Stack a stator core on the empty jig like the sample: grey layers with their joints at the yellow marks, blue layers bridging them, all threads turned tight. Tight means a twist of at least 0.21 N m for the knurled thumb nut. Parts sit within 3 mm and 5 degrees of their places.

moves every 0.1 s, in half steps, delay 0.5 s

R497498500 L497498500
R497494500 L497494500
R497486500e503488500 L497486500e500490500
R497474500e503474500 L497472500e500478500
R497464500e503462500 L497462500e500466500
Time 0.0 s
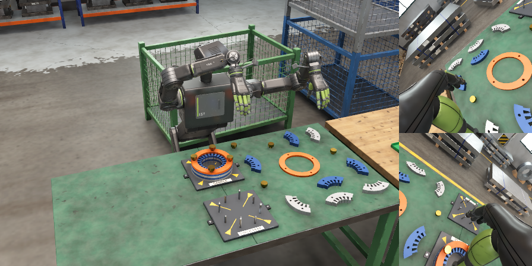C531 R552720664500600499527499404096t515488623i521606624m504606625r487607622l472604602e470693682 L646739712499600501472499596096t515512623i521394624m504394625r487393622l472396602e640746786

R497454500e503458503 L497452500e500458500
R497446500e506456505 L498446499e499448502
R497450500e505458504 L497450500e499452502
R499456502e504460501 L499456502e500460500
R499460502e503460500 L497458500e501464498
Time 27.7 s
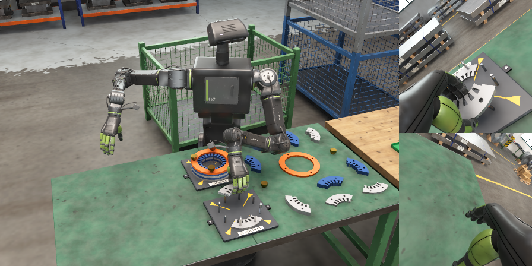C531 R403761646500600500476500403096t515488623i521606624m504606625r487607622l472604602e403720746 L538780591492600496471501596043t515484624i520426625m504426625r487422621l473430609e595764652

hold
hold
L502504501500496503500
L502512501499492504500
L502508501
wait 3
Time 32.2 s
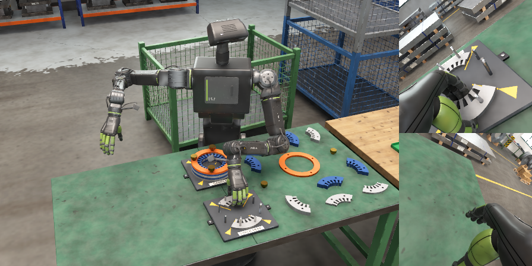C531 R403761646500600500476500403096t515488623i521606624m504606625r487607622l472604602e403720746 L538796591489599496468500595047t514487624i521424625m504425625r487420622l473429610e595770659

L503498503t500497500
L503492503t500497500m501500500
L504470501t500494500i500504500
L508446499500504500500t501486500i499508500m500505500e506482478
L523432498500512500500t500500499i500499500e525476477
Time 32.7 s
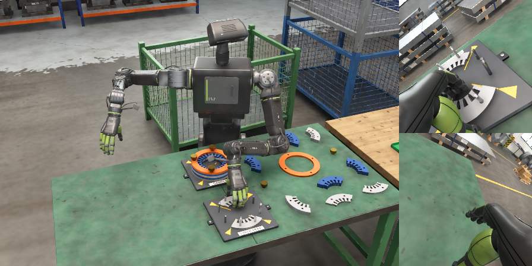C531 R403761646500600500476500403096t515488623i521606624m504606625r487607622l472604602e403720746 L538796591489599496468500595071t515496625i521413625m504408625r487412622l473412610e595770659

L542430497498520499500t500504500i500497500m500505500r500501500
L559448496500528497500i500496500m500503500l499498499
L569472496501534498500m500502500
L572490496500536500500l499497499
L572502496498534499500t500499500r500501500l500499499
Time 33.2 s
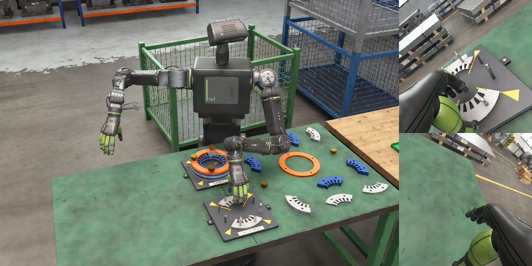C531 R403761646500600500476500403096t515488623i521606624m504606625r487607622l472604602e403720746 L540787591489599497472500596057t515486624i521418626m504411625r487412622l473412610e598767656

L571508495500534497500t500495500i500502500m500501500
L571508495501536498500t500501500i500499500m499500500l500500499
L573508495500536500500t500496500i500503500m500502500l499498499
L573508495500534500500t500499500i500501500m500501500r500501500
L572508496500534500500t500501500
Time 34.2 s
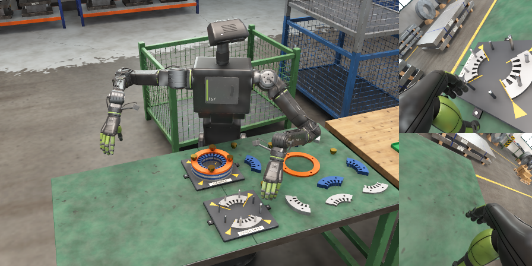C531 R403761646500600500476500403096t515488623i521606624m504606625r487607622l472604602e403720746 L577782589491600502536501593059t515489625i521416626m504415625r487415622l473416611e635754667

L569510496500536500500t500501500i501500500l499498499
L564516497500534500500t500502500i500499500l499497499
L544526498500524500500
L521530500501512498500
L507520501501504498500
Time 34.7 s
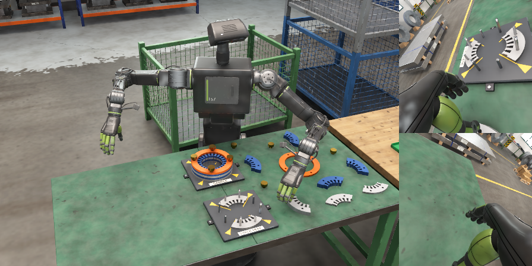C531 R403761646500600500476500403096t515488623i521606624m504606625r487607622l472604602e403720746 L597784587492600505565501576056t515488624i521417626m504416625r487416622l473417611e643747670

hold
hold
hold
hold
L503512503502498501500
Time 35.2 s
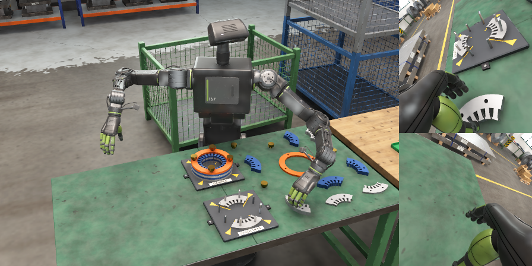C531 R404761646500600500476500403096t515488623i521606624m504606625r487607622l472604602e403720746 L607790586493600507578501563058t515490624i521417626m504417625r487416622l473418611e642747669

L506526505
L503528505502498501500
L500522503
L500514503
L500508503
hold
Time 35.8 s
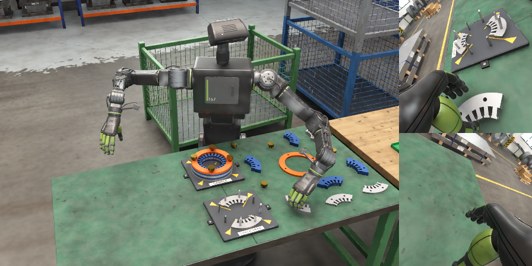C531 R403761646500600500476500403096t515488623i521606624m504606625r487607622l472604602e403720746 L607793587493599507577501564058t515490624i521417626m504417625r487416622l473418611e642748669

L502500501
Lt500494500i500506500m500506500r500506500l499497498
Lt500488500i500512500m500512500r500512500l499503498
Lt500488500i500512500m500512500r500512500
Lt500489500i500499500m500502500r500513500l500504498
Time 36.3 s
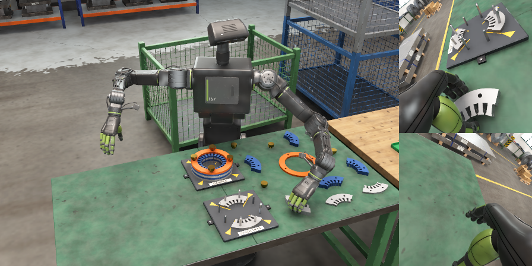C531 R403761646500600500476500403096t515488623i521606624m504606625r487607622l472604602e403720746 L607797587492599508577501564058t515490624i521417626m504417625r487416622l473418611e641749670

Lt500495499i500502499m500500499r500503500l500507499
Lt501486497i500507498m500502498r500502499l500506500
Lt501478494i499513497m500506498r501501499
Lt501477495m500506499r501504499
L499494502t501477495i500514498m500507499l500502500
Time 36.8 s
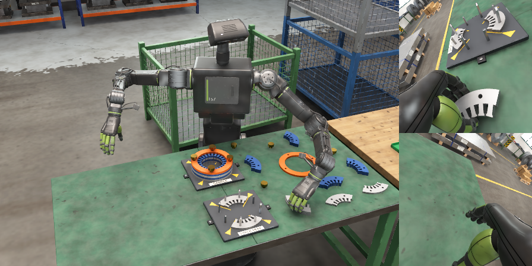C531 R403761646500600500476500403096t515488623i521606624m504606625r487607622l472604602e403720746 L607797587492599508577501564044t515483625i521424626m504425626r487428622l473422609e641749670

L500482500i500514498
L500462500
L489436498499502502500
L473420495499504502500
L444430488500506500500
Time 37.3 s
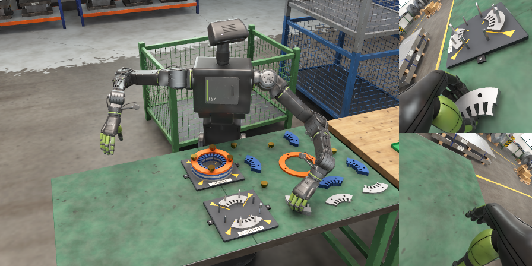C531 R404761646500600500476500403096t515488623i521606624m504606625r487607622l472604602e403720746 L607797587492599508577501564042t516482624i521425625m504425625r487428622l473428609e641749670

L419450483500510500500
L405470478498514499500
L401482477498514499500
L399488479500514500500t500477494
L401486480499512502500
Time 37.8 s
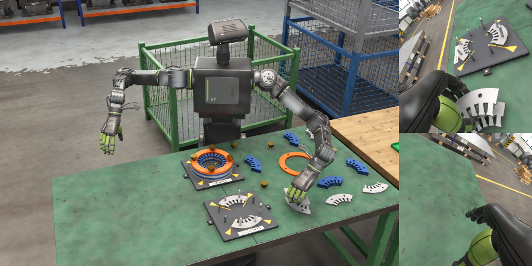C531 R404761646500600500476500403096t515488623i521606624m504606625r487607622l472604602e403720746 L601783585492599508579502562042t516482624i521425626m504425625r487428622l472429609e641746666

L401486480497512500500
L401486480498514499500
L402486479498514499500
L402486479497514500500
L401486480497514500500
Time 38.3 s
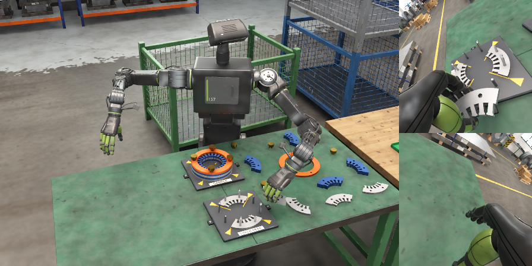C531 R403761646500600500476500403096t515488623i521606624m504606625r487607622l472604602e403720746 L574778579493599508586501551042t516482624i521425626m503425625r487428622l472429609e626747652

L402486479498512499500
L406488480500512500500
L417494483499512502500
L445510490497508500500
L477522496t499477494m501507498
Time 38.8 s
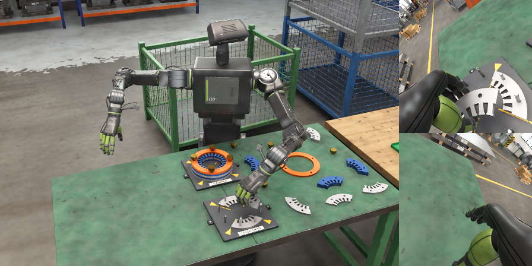C531 R403761646500600500476500403096t515488623i521606624m504606625r487607622l472604602e403720746 L546776572495600508592501539042t516482624i521425626m503425625r487428622l472429609e605744639

L496516499
L502504501500500500500
hold
hold
hold
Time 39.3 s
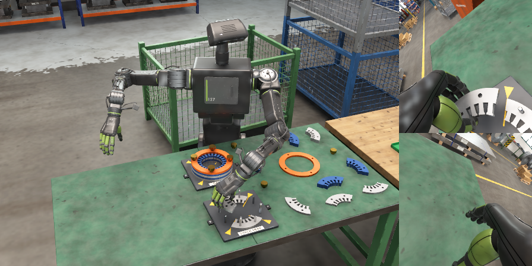C531 R403761646500600500476500403096t515488623i521606624m504606625r487607622l472604602e403720746 L527778568496600508595501532042t515482624i521425626m504425625r487428622l472429609e588738634

hold
L502502504502498504500
L503510505505496507500
L505506504505496504500
hold
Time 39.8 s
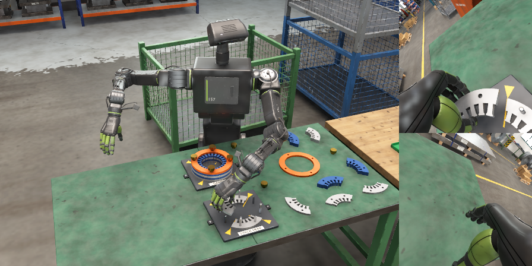C531 R403761646500600500476500403096t515488623i521606624m504606625r487607622l472604602e403720746 L527779568496600508595501531042t515482624i521425626m504425625r487428622l472429609e587739634

L500496503
L500496503
hold
L503498503
L503500503
